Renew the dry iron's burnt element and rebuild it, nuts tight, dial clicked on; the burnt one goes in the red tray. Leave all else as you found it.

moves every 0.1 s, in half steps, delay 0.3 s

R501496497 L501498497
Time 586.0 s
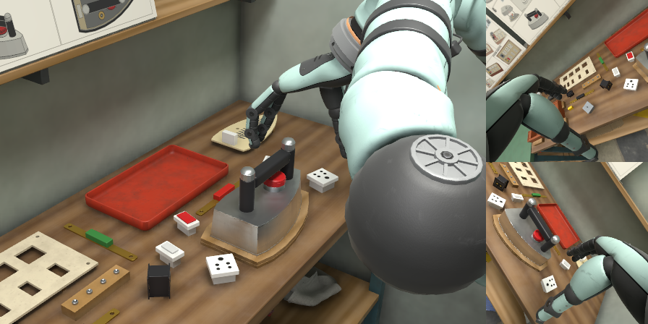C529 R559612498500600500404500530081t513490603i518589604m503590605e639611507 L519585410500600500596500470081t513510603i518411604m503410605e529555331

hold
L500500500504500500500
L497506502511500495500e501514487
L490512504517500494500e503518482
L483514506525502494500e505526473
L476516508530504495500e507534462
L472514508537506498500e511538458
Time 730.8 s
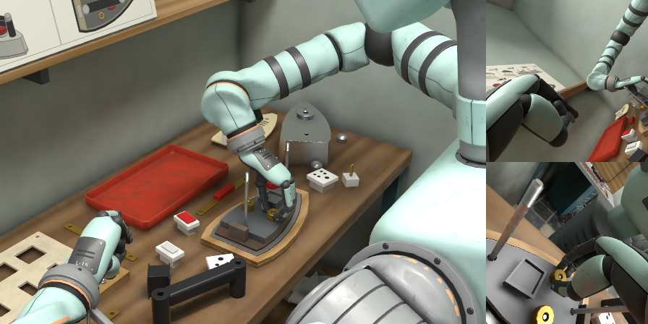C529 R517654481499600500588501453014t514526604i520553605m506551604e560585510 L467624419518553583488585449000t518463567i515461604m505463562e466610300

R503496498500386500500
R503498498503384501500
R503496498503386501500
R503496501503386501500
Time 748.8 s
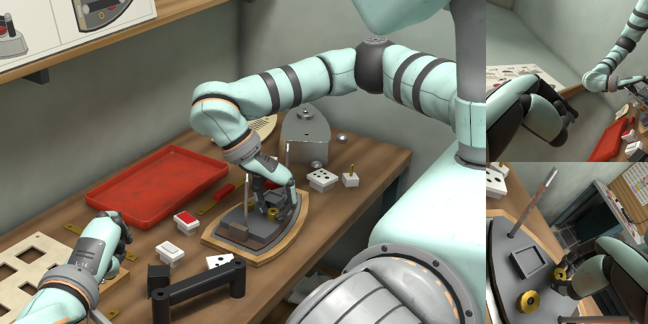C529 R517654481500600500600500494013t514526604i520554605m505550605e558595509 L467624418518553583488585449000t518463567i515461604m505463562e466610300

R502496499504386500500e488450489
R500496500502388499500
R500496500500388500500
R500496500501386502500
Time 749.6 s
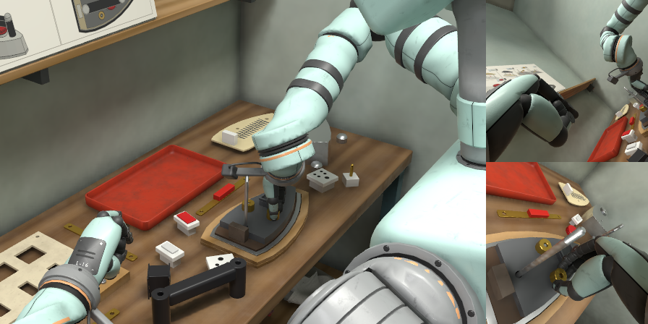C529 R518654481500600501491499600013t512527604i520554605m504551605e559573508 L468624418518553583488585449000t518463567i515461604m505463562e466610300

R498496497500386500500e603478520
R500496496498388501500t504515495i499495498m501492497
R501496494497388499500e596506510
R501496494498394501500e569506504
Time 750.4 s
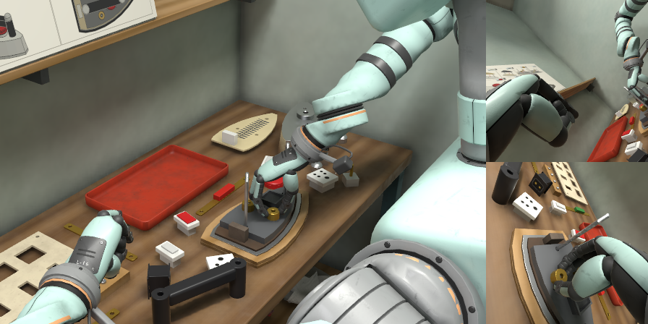C529 R517654482500600501400500492014t511526604i520553604m506551605e594568514 L467624419518553583488585448000t518463567i515461604m505463562e466610300

R500496493499504498500t504512497i500496500m499494498
R500494493499516498500t501504499i500499500m500498499
R500492493499536498500t500499500i500501500m500501500
R500488493500570500500t500499500
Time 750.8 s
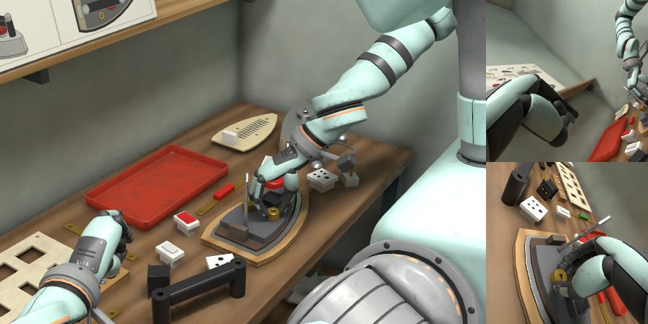C529 R517654482500600501400500493014t511526604i520553605m505551605e594568514 L467624419518553583488585448000t518463567i515461604m505463562e466610300

R501486494500602500500t501499500i500502500m500502500
R500490496498616501500t501499500i500502500e401506494
R501496497501618502500i500501500m500500499e377500481
R500498500503620501500i500499500
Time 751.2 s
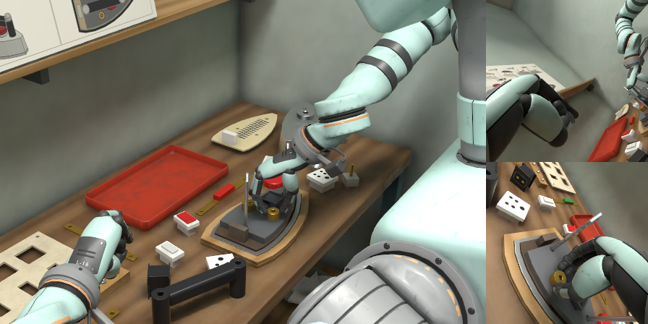C529 R517652481501600500408501538018t511524604i520554605m506554606e589571514 L468624418518553583488585449000t518463567i515461604m505463562e466610300

R500498500502620499500
R503496498500618500500
R505496497502618499500
R503498498502620499500m500501500
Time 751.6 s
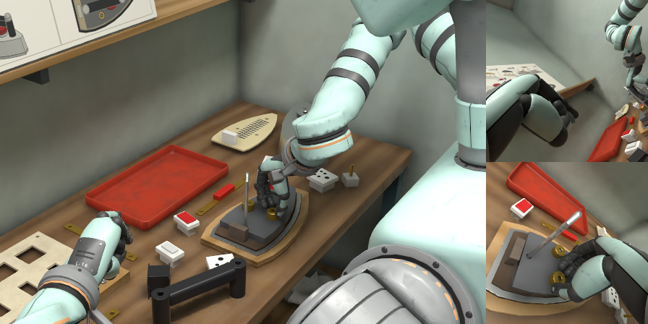C529 R517652481500600499470501595019t511523604i520554605m506554605e565572510 L467624419518553583488585449000t518463567i515461604m505463562e466610300

R502498496502620499500t501499500i500502500m500503500
R502498496500618500500
R503498498500616500500e497556507
R503498501500616500500
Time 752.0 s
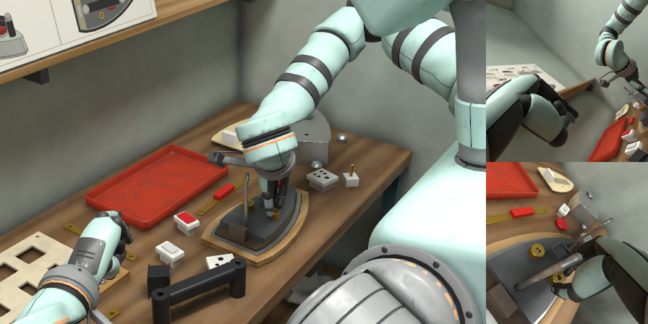C529 R517652481500600500556500583019t511523604i520554605m506555605e554578506 L467624418518553583488585449000t518463567i515461604m505463562e466610300

R503498501500614500500i500501500
R504500500500614500500i500501501
R503500501500614500500e548584520
R503498501498614501500
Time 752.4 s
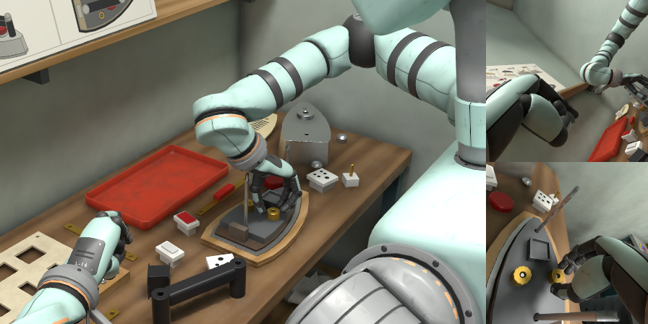C529 R517652481499600500600500510022t512522604i520556605m506557605e556590508 L467624418518553583488585449000t518463567i515461604m505463562e466610300

R503500501498616501500
R504506500500616500500
R504510500500606500500
R503508501498566501500
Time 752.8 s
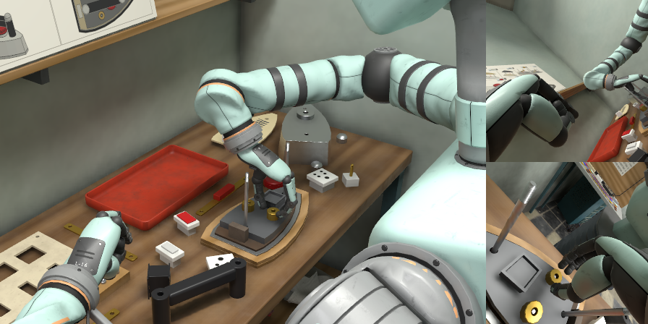C529 R517652481500600500571500429023t512522604i520557606m506557605e568609512 L467624418518553583488585449000t518463567i515461604m505463562e466610300

R502502499498524501500t501500500
hold
hold
R502498499501496502500t500502500i500496500m500497500
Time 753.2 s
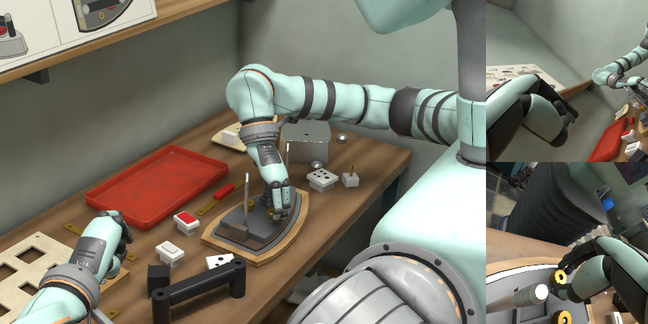C529 R517654481500600499526499403023t512522604i520557606m506557605e579621511 L468624419518553583488585449000t518463567i515461604m505463562e466610300

R502498499503494501500t500504500i500494500m500495500
R502498499502490499500i500494500
R502496499500486500500t500499500m500495500
R502496499500474500500t500505499i500497499m500499499
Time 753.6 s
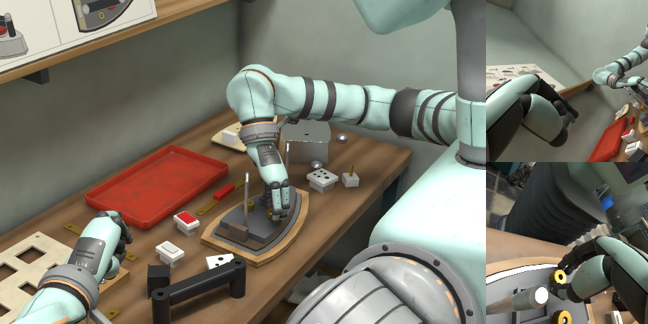C529 R517654481500600500528500404020t513522604i520554606m506555605e579621511 L467624419518553583488585449000t518463567i515461604m505463562e466610300

R502498499500456500500t501512497i499494498m499497498e465470501
R502498499500426500500t501517495i499492497m499496497
R501496497501400502500
R501496497500390500500t500516495i498491497m500495498
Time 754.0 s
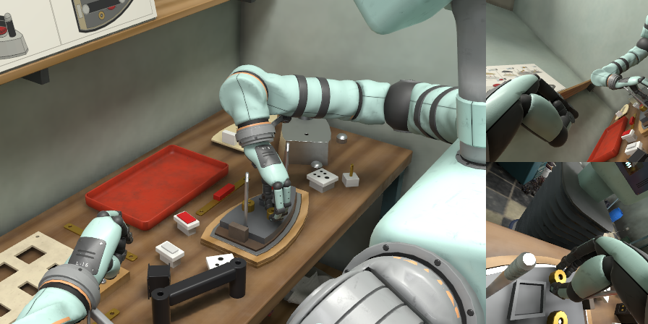C529 R517654481500600500548500412016t513523604i520552606m505552605e574616512 L467624418518553583488585449000t518463567i515461604m505463562e466610300

R501496497500386500500
R502496496500386500500t500514496
R501496497502386499500e453434478
R501496497502386499500
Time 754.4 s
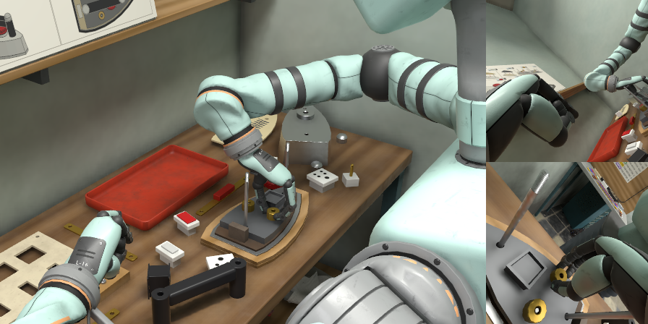C529 R517654481500600500596500473014t514526604i520553606m505551604e560598510 L467624419518553583488585449000t518463567i515461604m505463562e466610300

R501498497503386501500
R501496497503384501500
R501496497503384501500
R501496497502386499500e517460504
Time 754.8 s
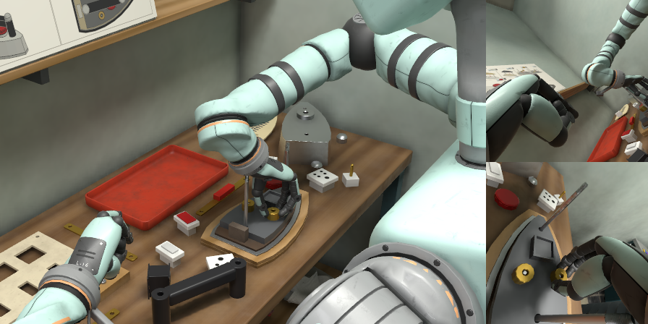C529 R517654481499600499584501554014t513526604i520553606m505552604e553585506 L467624418518553583488585449000t518463567i515461604m505463562e466610300

R501496497500386500500
R501496497500386500500
R501496497500386500500
R499496498498388501500
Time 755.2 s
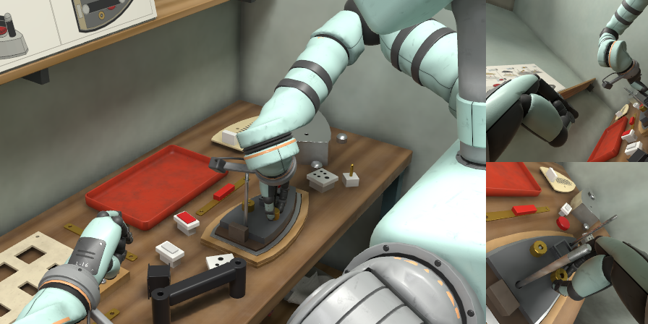C529 R517654481500600500513500599014t512527604i520553606m505553605e557575507 L467624418518553583488585449000t518463567i515461604m505463562e466610300

R499498498498388501500t503513496e596484529
R501496497500388500500e598468516
R501496494499388498500t505515495i499492497m500493498
R501496494497388499500e600510513
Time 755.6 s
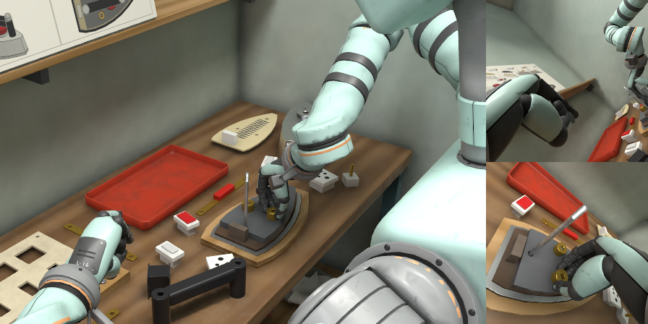C529 R517654481500600501433499574014t511526604i520552606m505552604e574570512 L468624419518553583488585449000t518463567i515461604m505463562e466610300

R502496496498394501500e573512506
R501496497499434503500
hold
R498496494498496501500
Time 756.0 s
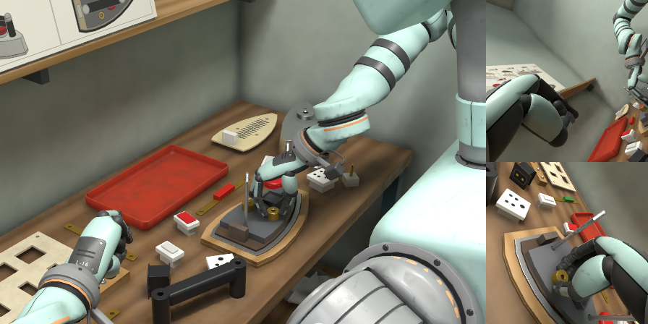C529 R517654482501600501400501500013t512526604i520552605m504552605e593569514 L467624419518553583488585449000t518463567i515461604m505463562e466610300

hold
hold
R501494494500516500500t503512496i499495498m500496498
R501492494499538498500t501504499i500498499m500498499
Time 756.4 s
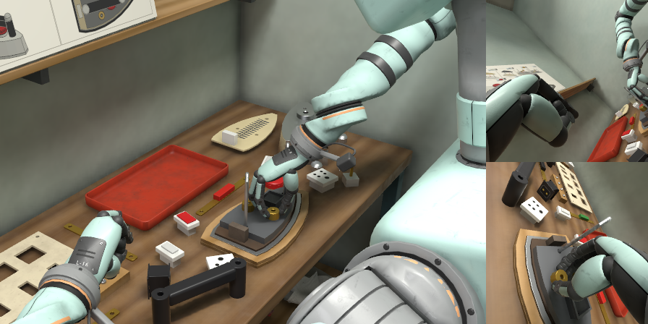C529 R517654482499600500401499490013t513525604i520551605m504551605e594568514 L467624419518553583488585449000t518463567i515461604m505463562e466610300

R501488494499570498500t500499500i500501500m500501500
R500486496502600499500t500498500i500501500
R500488496501616502500t500498500i499502500m500501500
R500494496501620502500t501497500i500502500m500501500e378500482
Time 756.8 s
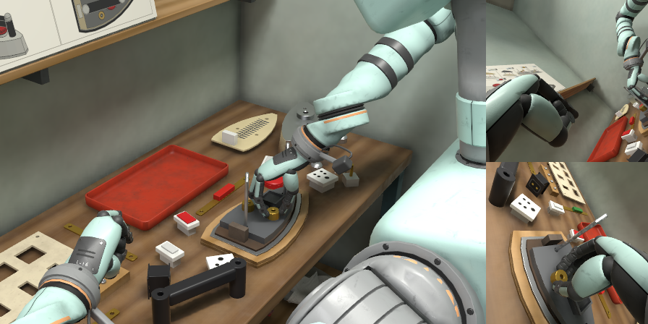C529 R517653481501600500402501518015t512525604i521552605m504553605e593571514 L467624419518553583488585449000t518463567i515461604m505463562e466610300

R499498498503618501500t500498500i500502500m500502499
R500498500503618501500
R502496499503618501500
R503496498503618501500i500502500m500501500
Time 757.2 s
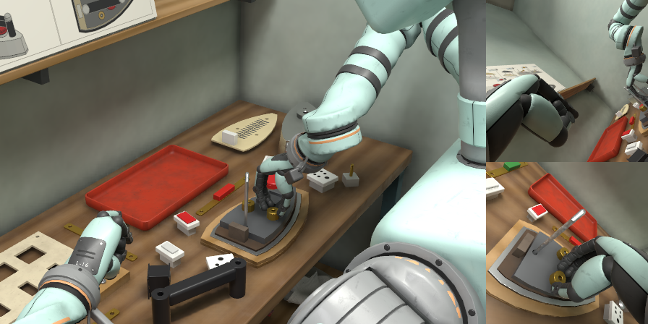C529 R517652481500600499450501587020t512522604i520555605m504555605e570572511 L467624418518553583488585449000t518463567i515461604m505463562e466610300

R502496496502618499500m501501501
R501498497502618499500m501501501
R502498499500618500500
R503498498500616500500t501500500e497556507
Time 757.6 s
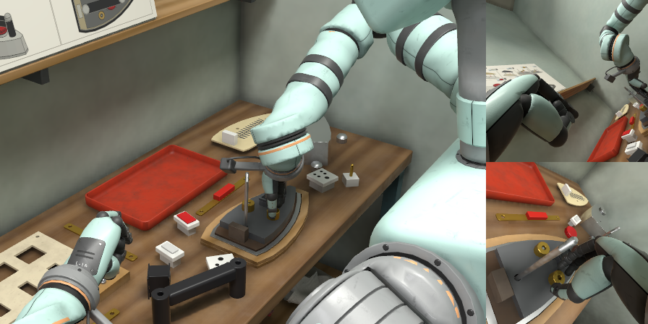C529 R517652481500600500535500593022t512522604i520556605m505556605e555576506 L467624418518553583488585449000t518463567i515461604m505463562e466610300

R504498500500614500500
R503498501500614500500
R503498501500614500500
R503500501500614500500e545582519
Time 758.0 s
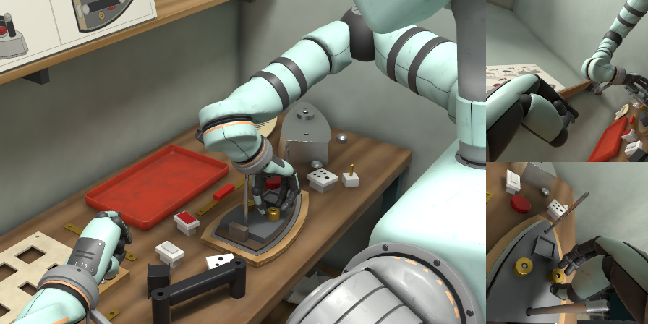C529 R517652481500600500595500531022t513522604i520557605m505557605e554587507 L467624418518553583488585449000t518463567i515461604m505463562e466610300

R503500501500614500500
R503500501500614500500
R503504501501616502500e574602501
R503510501501608502500
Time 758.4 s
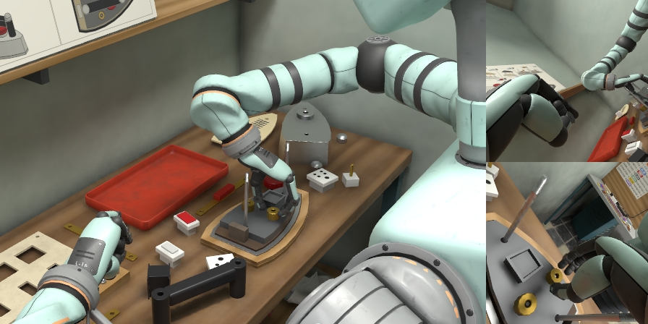C529 R517652481500600500585500447022t513522604i520557605m505557605e564604511 L467624418518553583488585449000t518463567i515461604m505463562e466610300

R504508502498566501500
R503502501498524501500
hold
hold
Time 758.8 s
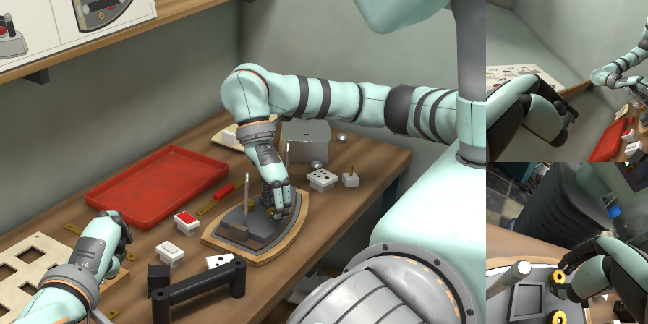C529 R517653481500600500528500404023t513522604i520557605m505557605e578622511 L468624418518553583488585449000t518463567i515461604m505463562e466610300

R501498497503496501500t500502500i500497500m500497500
R502498499503494501500t500504500i500495500m500495500
R502498499500490500500t500499500m500495500
R502496499500484500500t499500500i500499500m500499500
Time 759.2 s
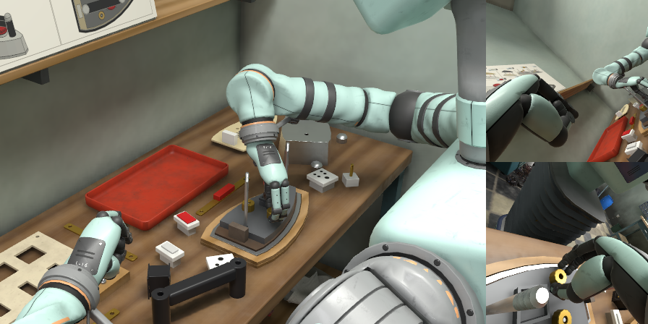C529 R517654481500600500527500404022t513522604i520556605m505556605e578622510 L467624419518553583488585449000t518463567i515461604m505463562e466610300

R502496499500472500500t500504499i499499499m500499499
R502498499500456500500t501511497i499497498m500497498
R502498499500428500500t501516496i499493498m500494497
R502496499500402500500t501515496i499492498m499494498
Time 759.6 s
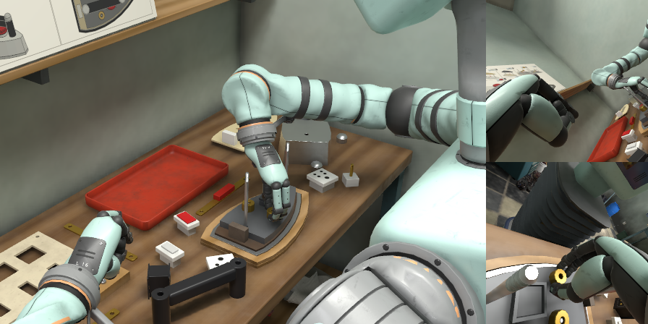C529 R517654481500600501540501408018t513522604i520553605m505553605e576619511 L467624418518553583488585449000t518463567i515461604m505463562e466610300

R502496496500390500500
R503496498500388500500i499491497
R502496499500386500500m500495498e444428479
R502496499500386500500
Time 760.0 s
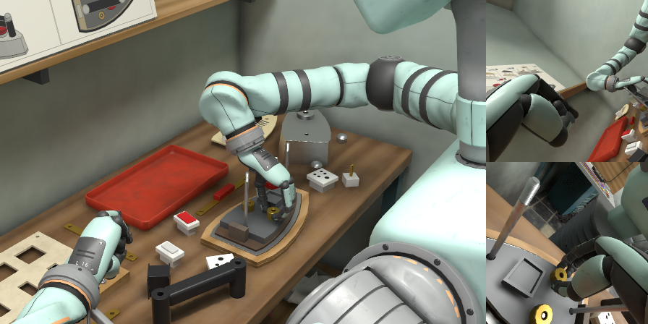C529 R517654481500600500593500463013t513526604i520553605m505550604e563603511 L467624418518553583488585449000t518463567i515461604m505463562e466610300

R502498499503388501500
R502498499503386501500
R500496500502386499500i498492498m500495498
R499496498502386499500t502513496e502456496
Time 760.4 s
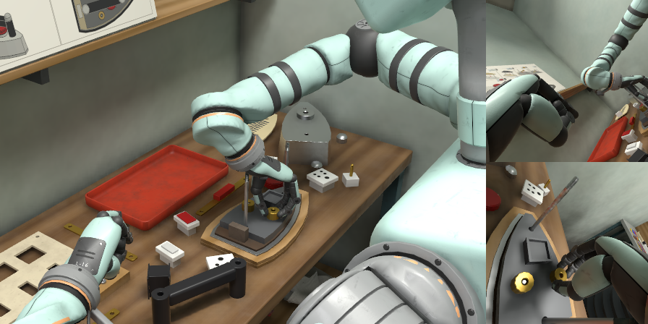C529 R517654481499600500593501536013t513526604i521553605m505551604e554588507 L468624418518553583488585449000t518463567i515461604m505463562e466610300

R499496498501386502500
R499496498501388502500m500493497
R499498498500388500500i499491497
R498498497498386501500
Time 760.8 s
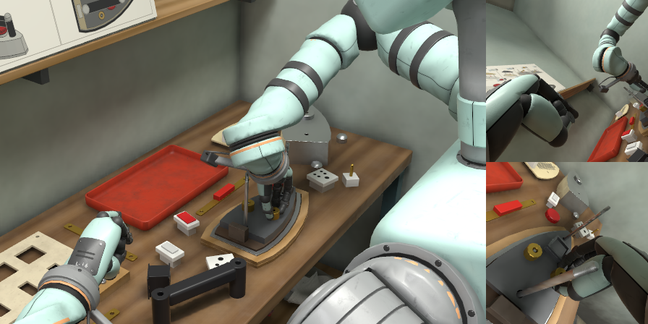C529 R518654481500600501533499594013t512527604i520554605m505551605e555577506 L467624418518553583488585449000t518463567i515461604m505463562e466610300

R498496497498386501500e591492535
R496496498498386501500e596486529
R497496495498386501500e597464515
R498496494497388499500
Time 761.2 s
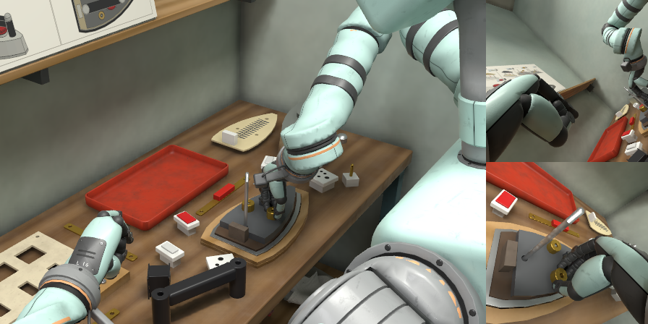C529 R518654482500600501450499587013t512527604i520553605m505551605e568572511 L468624419518553583488585449000t518463567i515461604m505463562e466610300

R500496493497388499500e597512512
R501496494498394501500t505515495i499494498e574514508
R500496496498434504500
hold
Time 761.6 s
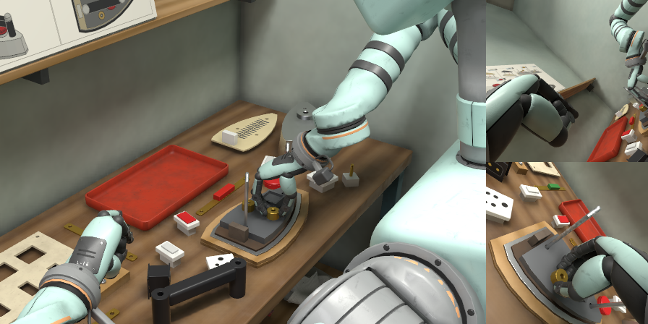C529 R517654482501600501400501509013t510526604i520552605m505551605e590568514 L467624419518553583488585449000t518463567i515461604m505463562e466610300

hold
hold
R501494494499516498500t503508498i499497499m500497499
R501492494499536498500t500501500i500501500m500501500
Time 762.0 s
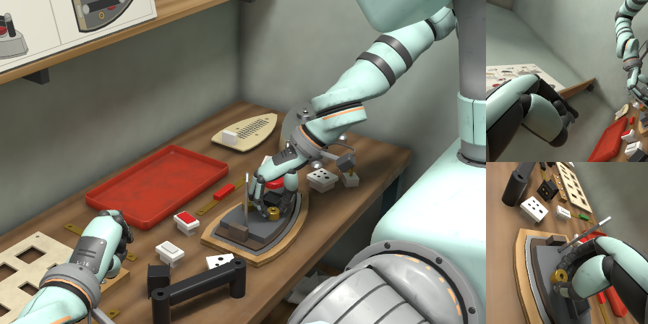C529 R517654482499600501401499490013t511525604i520552605m505551604e594568514 L468624419518553583488585449000t518463567i515461604m505463562e466610300

R500488493500568500500t500499500
R501486494500598500500t500498500i500501500m500502500
R500490496501612502500t501498500i500502500m500502500
R499496498501616502500t500498500i500502500e381500483
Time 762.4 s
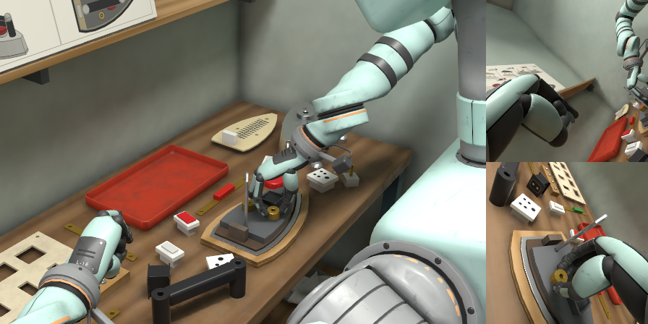C529 R517653481501600500401501517016t510524604i520553605m505553605e593570514 L467624419518553583488585449000t518463567i515461604m505463562e466610300

R499496498501616502500t500499500m500502500
R500496500503616501500
R502496499503614501500
R503496498503614501500m500501500
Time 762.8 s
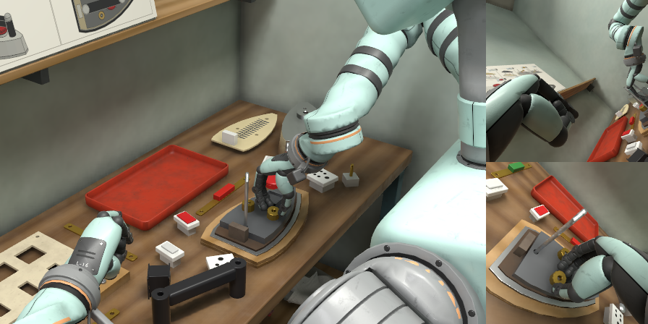C529 R517652481500600499447501585020t510522604i520555605m505555605e571571512 L467624418518553583488585449000t518463567i515461604m505463562e466610300

R503496498500616500500
R503498498500616500500t501499500i500501500m500501500
R502498499502612499500t502499500m500501500e475548494
R502498499500612500500
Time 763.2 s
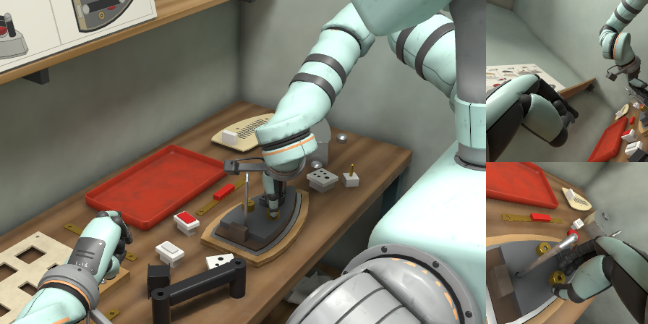C529 R517652481500600500529500596021t510522604i520556605m505556605e556575506 L467624418518553583488585449000t518463567i515461604m505463562e466610300

R504498500500612500500
R503498501500610500500
R502498499500610500500
R503500501500610500500
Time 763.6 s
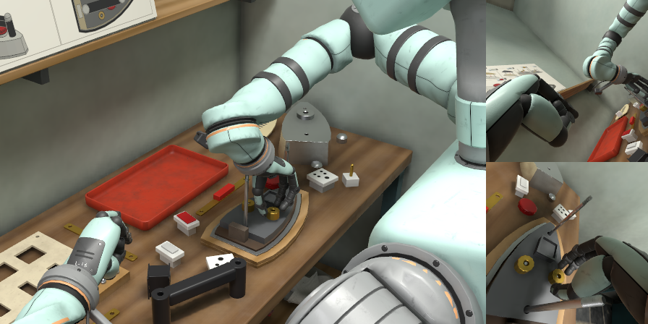C529 R517652481500600500592500540022t512521604i521556605m505557605e554586507 L467624418518553583488585449000t518463567i515461604m505463562e466610300

R504498502501610502500e552584519
R503498501501610502500
R503500501498612501500
R503500501498612501500
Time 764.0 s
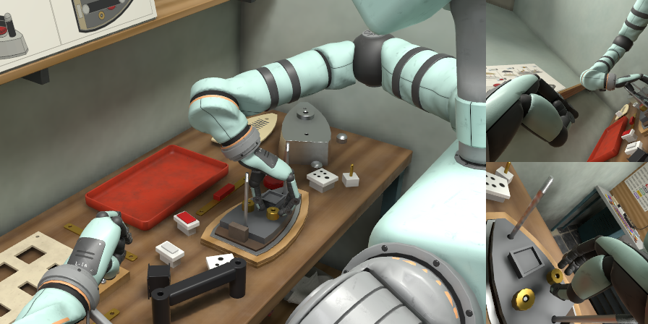C529 R517651481500600501591500458023t512521604i521556605m505557605e562601511 L467624418518553583488585449000t518463567i515461604m505463562e466610300

R503498501501610502500e572596487
R503500498501610502500
R502506499501612502500
R502510499499604503500
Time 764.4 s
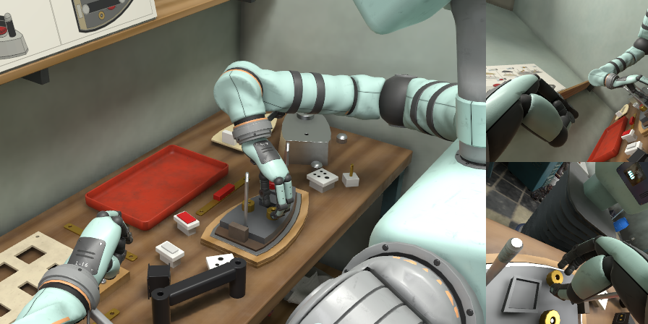C529 R517652481500600501529500404023t512521604i521556605m505557605e578621511 L467624418518553583488585449000t518463567i515461604m505463562e466610300

R502506499498564501500
R502500499500522500500
hold
hold
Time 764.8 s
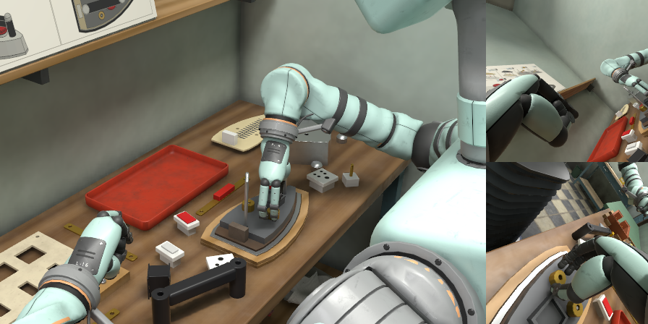C529 R517653481500600500460500408023t512521604i521556605m505557605e591637504 L468624418518553583488585449000t518463567i515461604m505463562e466610300

R502498499500496500500t500502500i499498500m500498500
R502498499498494501500t500504500i499496500m500496500
R502496499498492501500t500504500
R502496499500486500500t500499500i500496500m500496500e486496504
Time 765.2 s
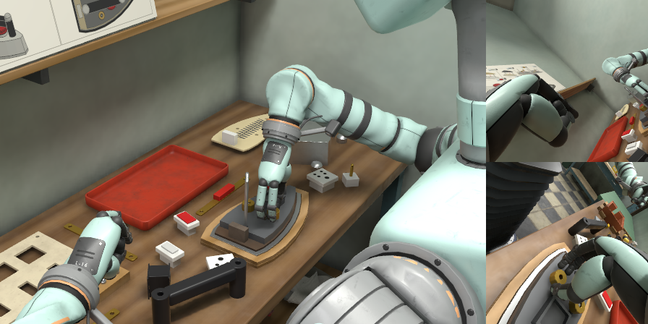C529 R517654481500600501459501409022t512521604i520556605m505556605e591637504 L467624419518553583488585449000t518463567i515461604m505463562e466610300

R500498500502472499500t501501500i500501500m501500500
R499498498500456500500t501506498i500499499m500499499
R502496499500430500500t501510498i500498499m500498499
R503498498500408500500t501511497i499496499m500497498
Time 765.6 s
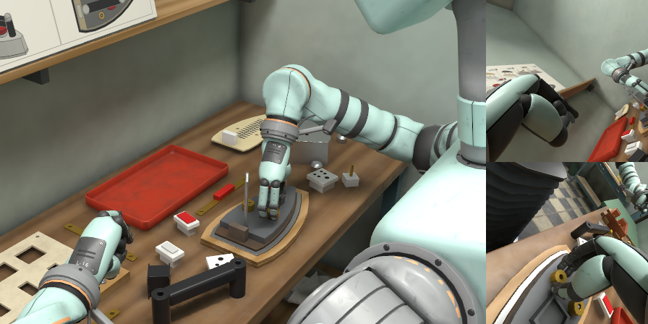C529 R517654481500600500471500404018t513522604i520553605m505553605e588635506 L467624418518553583488585449000t518463567i515461604m505463562e466610300

R501496497500400500500t501511497i499495499m500496499
R501496497500396500500t501512497i499495499
R501496497501396502500t499514496i499494498m500496499
R501496497501396502500i499493498e429420493
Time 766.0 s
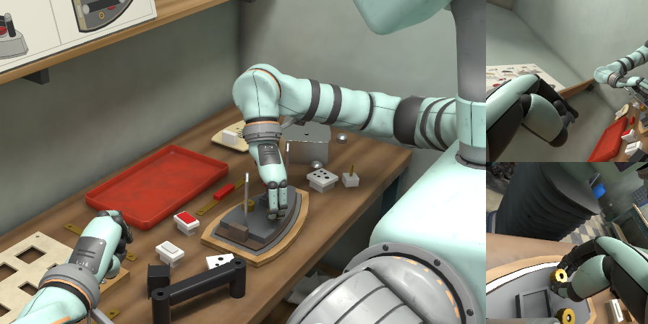C529 R517654481500600500534500406016t515524604i520553605m505552604e577620511 L467624419518553583488585449000t518463567i515461604m505463562e466610300

R503494498502394499500t498511497i499492498
R504496500502394499500t497508498m500499500
R504496502500396500500t495510497i499490497
R502496503500396500500t497508497i499490497
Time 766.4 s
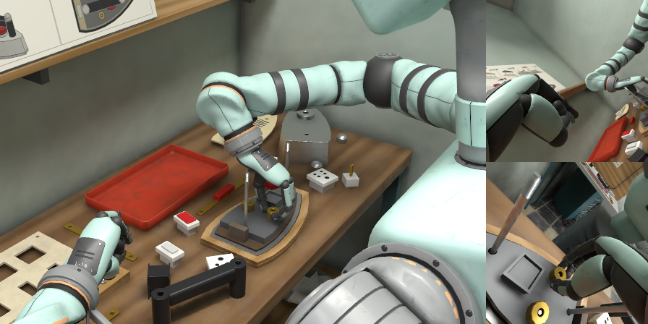C529 R517654481500600500591500458014t517526604i519555605m505549604e562602510 L467624418518553583488585449000t518463567i515461604m505463562e466610300

R503494505501396502500t499509497i499489496e473444484
R502492506501402502500t501510497i499487496m500499499
R498494504500438500500m500498499
R497494502500478500500t502512496m500497498
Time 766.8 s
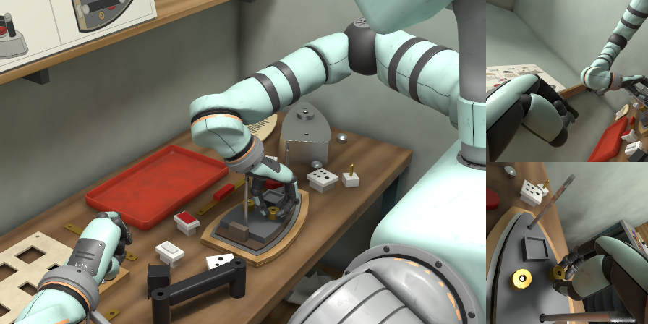C529 R518653481500600500590500543012t511528603i520555605m505549604e554587507 L467624418518553583488585449000t518463567i515461604m505463562e466610300

Ri499487496m501497499
hold
R498494501
R497478499499500503500
